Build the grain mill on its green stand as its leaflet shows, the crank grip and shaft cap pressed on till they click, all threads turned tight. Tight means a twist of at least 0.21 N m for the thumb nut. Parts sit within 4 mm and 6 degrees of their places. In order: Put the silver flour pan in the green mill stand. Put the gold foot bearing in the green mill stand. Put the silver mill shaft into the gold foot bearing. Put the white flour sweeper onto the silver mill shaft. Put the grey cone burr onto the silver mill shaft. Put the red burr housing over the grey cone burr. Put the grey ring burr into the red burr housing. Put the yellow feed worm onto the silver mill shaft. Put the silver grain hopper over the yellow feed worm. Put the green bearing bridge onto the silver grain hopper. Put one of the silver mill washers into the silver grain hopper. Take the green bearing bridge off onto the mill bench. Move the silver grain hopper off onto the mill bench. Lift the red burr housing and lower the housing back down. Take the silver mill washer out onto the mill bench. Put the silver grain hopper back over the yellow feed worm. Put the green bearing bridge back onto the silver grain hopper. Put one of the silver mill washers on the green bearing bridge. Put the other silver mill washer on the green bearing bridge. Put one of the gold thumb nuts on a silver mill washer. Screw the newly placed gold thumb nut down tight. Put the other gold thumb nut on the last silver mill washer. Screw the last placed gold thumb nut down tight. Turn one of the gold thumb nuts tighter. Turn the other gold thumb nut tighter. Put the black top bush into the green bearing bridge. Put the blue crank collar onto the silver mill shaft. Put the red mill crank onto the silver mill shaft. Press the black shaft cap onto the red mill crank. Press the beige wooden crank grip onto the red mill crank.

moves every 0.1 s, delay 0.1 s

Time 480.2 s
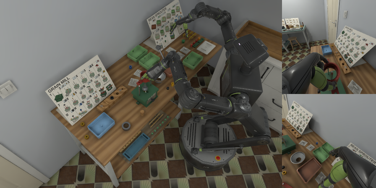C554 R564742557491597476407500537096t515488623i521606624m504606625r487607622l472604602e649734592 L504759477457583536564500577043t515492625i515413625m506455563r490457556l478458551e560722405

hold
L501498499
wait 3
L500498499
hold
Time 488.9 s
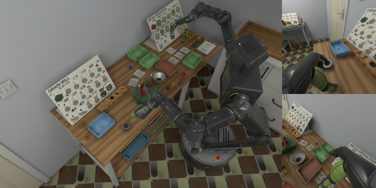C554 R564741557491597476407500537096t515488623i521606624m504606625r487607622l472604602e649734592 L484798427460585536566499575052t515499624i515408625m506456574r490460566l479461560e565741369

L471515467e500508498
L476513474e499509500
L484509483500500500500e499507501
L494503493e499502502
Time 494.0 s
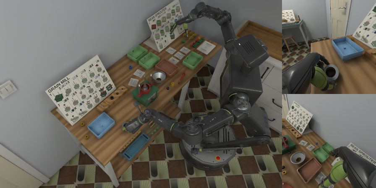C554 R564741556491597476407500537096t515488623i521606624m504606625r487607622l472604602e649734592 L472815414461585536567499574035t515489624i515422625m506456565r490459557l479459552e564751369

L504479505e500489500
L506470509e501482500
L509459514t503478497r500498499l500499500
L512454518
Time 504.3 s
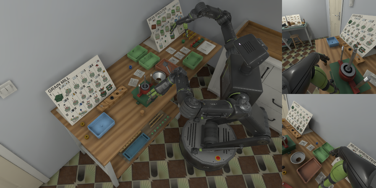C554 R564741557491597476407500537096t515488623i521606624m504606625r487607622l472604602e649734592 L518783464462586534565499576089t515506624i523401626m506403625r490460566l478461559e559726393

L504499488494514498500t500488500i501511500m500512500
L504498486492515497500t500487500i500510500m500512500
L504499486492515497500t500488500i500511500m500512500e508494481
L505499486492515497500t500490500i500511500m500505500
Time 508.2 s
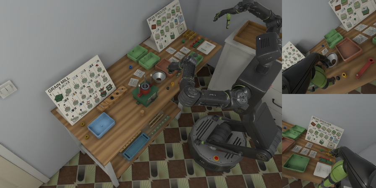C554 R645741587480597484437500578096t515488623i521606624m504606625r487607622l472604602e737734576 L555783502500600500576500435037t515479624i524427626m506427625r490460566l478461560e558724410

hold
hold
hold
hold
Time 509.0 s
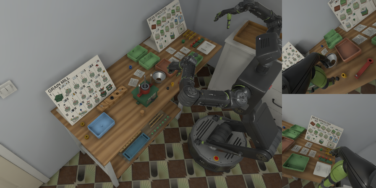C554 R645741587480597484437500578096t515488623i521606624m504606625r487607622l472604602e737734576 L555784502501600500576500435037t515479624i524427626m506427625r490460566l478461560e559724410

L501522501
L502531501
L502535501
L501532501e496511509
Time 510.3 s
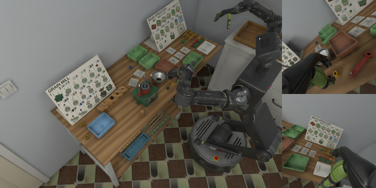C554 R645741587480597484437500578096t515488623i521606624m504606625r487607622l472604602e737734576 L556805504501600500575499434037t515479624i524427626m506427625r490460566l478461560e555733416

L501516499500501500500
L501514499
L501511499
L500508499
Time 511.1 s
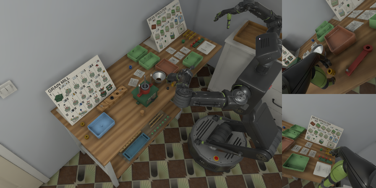C554 R645741587480597484437500578096t515488623i521606624m504606625r487607622l472604602e737734576 L556815504501600499574499433037t515479624i524427626m506427625r490460566l478461560e554738417

L500499499t500494500i500506500m500505500
hold
Lt500494500i500506500m500505500
Lt500495500i500506500m500505500
Lt500496500i500506500m500505500
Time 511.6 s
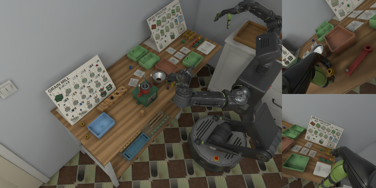C554 R645741587480597484437500578096t515488623i521606624m504606625r487607622l472604602e737734576 L556815504501600500574499433026t515473624i524433626m506432625r490460566l478461560e554738417

Lt499496500i500507500m500505500
Lt499496500i500507500m500505500
Lt500495500i500507500m500505500
Lt501500500i500501499m500505500
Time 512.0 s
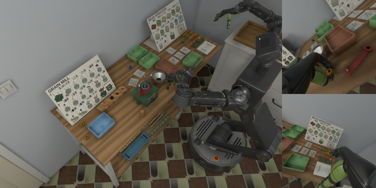C554 R645741587480597484437500578096t515488623i521606624m504606625r487607622l472604602e737734576 L556815504501600500574499433016t515469625i524439626m506437625r490460566l478461560e554738417

Lm500506500
Lt501493498i499506498m500502499
Lt501485496i499509498m500502498r500500497l501500498
Lt501483495i498510498m500503497
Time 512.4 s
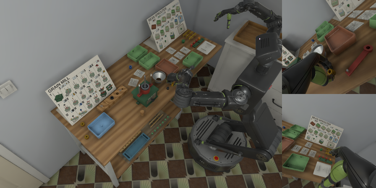C554 R645741587480597484437500578096t515488623i521606624m504606625r487607622l472604602e737734576 L556815504501600500574499433013t515470625i524442626m506443626r490460566l478461560e554738417

Lr500500497l501500497
Lt502486496m499506497r500500497
Lr500500497l501500498
Lt503486496r500500497l500500498
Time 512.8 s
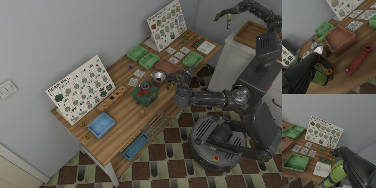C554 R645741587480597484437500578096t515488623i521606624m504606625r487607622l472604602e737734576 L556815504501600500574499433011t514467624i524442626m507441625r490460563l479461557e554738417

hold
Lm500505498r500500497l500500498
hold
Lr500499498l500499498
L500500499
hold
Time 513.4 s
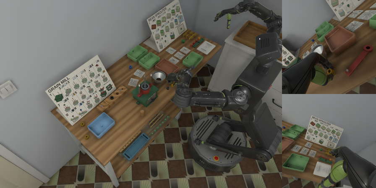C554 R645741587480597484437500578096t515488623i521606624m504606625r487607622l472604602e737734576 L556815504501600500574499433011t513468624i524443626m506441625r490460558l479461553e554738417

Lr500499499l500499499
Lt504485496i498510497m500506498
Lr499499499l500499499
L500499499t504482495i498511496m500507497r499499499
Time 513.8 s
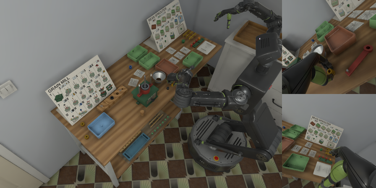C554 R645741587480597484437500578096t515488623i521606624m504606625r487607622l472604602e737734576 L556815504501600500574499433010t514468625i524443627m506442625r490459557l478459552e554738417

L499494498501499500500t504480493
L497486497501498500500m499507496r500499499e502491497
L493474495500494500500
L488463493500490500500t504481494i497512496
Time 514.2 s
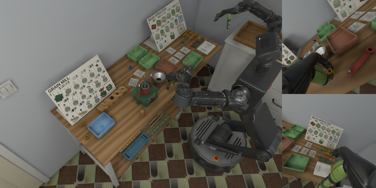C554 R645741587480597484437500578096t515488623i521606624m504606625r487607622l472604602e737734576 L555812503501600500575500434010t514467624i525443627m507441625r490458556l478458551e554737416

L483456491500486500500
L480452489500484500500e507479492
L479449488500483500500t504482494i496513494m500507497e508477494
L479449488499483500500
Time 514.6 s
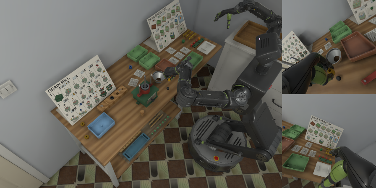C554 R645742587480597484437500578096t515488623i521606624m504606625r487607622l472604602e737734576 L547792499501600501588500453009t514466624i526442627m506442625r490457556l478458551e557729412

L479449489499482500500
L479450489499482500500
L479448488500483500500e508479503
L479450488500483501500e509479505
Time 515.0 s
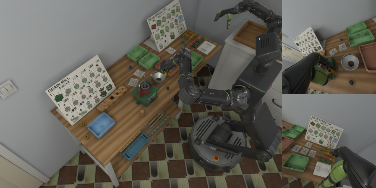C554 R645741587480597484437500578096t515488623i521606624m504606625r487607622l472604602e737734576 L537770495501600500598499478009t514466624i525442626m506442625r490457556l478458551e560721411

L479456488500482501500t504485495i497512496m500506498r500499500e508482508
L479465488500482500500t504487496m500505498
L478477489500482500500i497511496
L477488488499482500500m500504498
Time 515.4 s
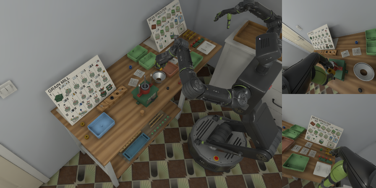C554 R645741587480597484437500578096t515488623i521606624m504606625r487607622l472604602e737734576 L527752490501600501600499505010t514467624i525442626m506442625r490457556l478458551e563713414

L476494487499481500500
L477497488500481501500m500504499
L477499488500481501500
L477499488500482500500
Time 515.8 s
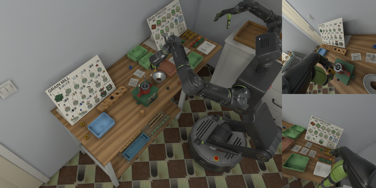C554 R645741587480597484437500578096t515488623i521606624m504606625r487607622l472604602e737734576 L517750485501600500594499533010t514467624i525442626m506442625r490457556l478458551e563712419

L477499487500481500500e500499515
L478499488500482501500e501499517
L480500489500483501500
L483502490500485500500
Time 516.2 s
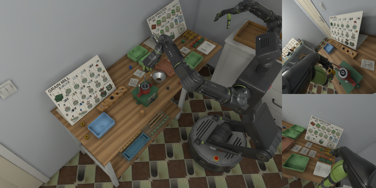C554 R645741587480597484437500578096t515488623i521606624m504606625r487607622l472604602e737734575 L508750481501600500583499555010t514467624i525442626m506442625r490457556l478458551e563712426

L488503493500490500500
L493504496500495501500
L497503497
hold
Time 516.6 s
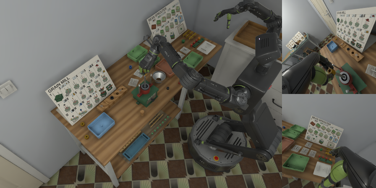C554 R645741587480597484437500578096t515488623i521606624m504606625r487607622l472604602e737734575 L502752478500600500573500568010t514467624i525442626m506442625r490457556l478458551e562714430

L501499499500500500500
hold
L501499499500499500500
L501499499500495501500
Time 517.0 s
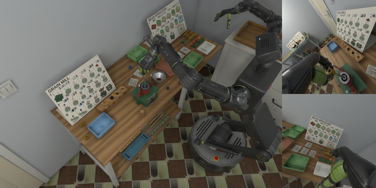C554 R645741586480597484437500578096t515488623i521606624m504606625r487607622l472604602e737734576 L502752478500600500573500568010t514467624i525442626m506442625r490457556l478458551e562714430

L501499500500492502500
L501499500499489503500
L502499500499488503500
L502500499499489503500
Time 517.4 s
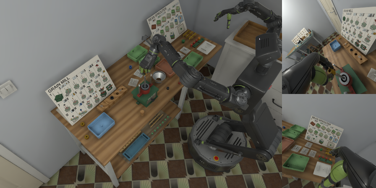C554 R645741586480597484437500578096t515488623i521606624m504606625r487607622l472604602e737734576 L502752478497600500565502576010t514467624i525442626m506442625r490457556l478458551e563715434

L502500499499490502500
L501499499500494501500
hold
hold
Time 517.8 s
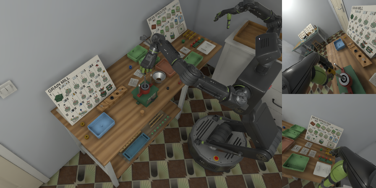C554 R645741587480597484437500578096t515488623i521606624m504606625r487607622l472604602e737734576 L502752478494600498554505584010t514467624i525442626m506442625r490457556l478458551e563715438

L501501499
L501503499500499500500
L500505498
L500506498500499501500
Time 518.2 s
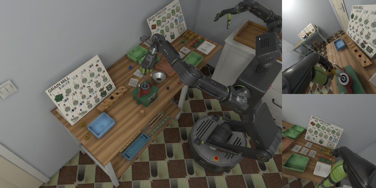C554 R645741587480597484437500578096t515488623i521606624m504606625r487607622l472604602e737734575 L502753478494600498553505585010t514467624i525442626m506442625r490457556l478458551e563716438

L501506498
L501506499
L500507499
L500507499
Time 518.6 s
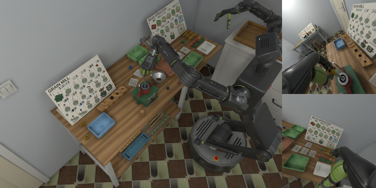C554 R645741587480597484437500578096t515488623i521606624m504606625r487607622l472604602e737734575 L502757478494600498553505585010t514467624i525442626m506442625r490457556l478458551e562717437

L500506498
L501505498e500498500
Le500498501
Li497512496
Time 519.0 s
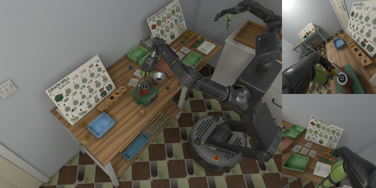C554 R645741586480597484437500578096t515488623i521606624m504606625r487607622l472604602e737734575 L502760478494600498553505585010t514467624i525442626m506442625r490457556l478458551e562717436

hold
L500499499
L500500499t504488496
L501506498503500504500t503489497i497511496m500503498
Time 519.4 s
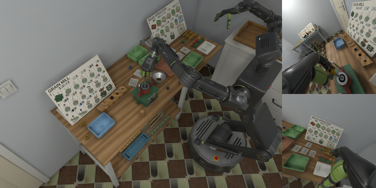C554 R645741587480597484437500578096t515488623i521606624m504606625r487607622l472604602e737734575 L502759478494600498553505585010t514467624i525442626m506442625r490457556l478458551e562717436

L502512498506500509500t503489497i497510496
L503515497507500512500t503490497i497509497m500502499
L503517496508501513500
L502520497508501512500
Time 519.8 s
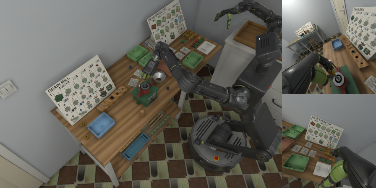C554 R645741586480597484437500578096t515488623i521606624m504606625r487607622l472604602e737734575 L503765478480598506552506585010t514468625i524442626m506442624r490457556l478458551e560718429

L502521498507501511500t503490498m500501500
L502523498505500507500t503491498i498509497e497507490
L501524498r500500501
L500522499501500501500
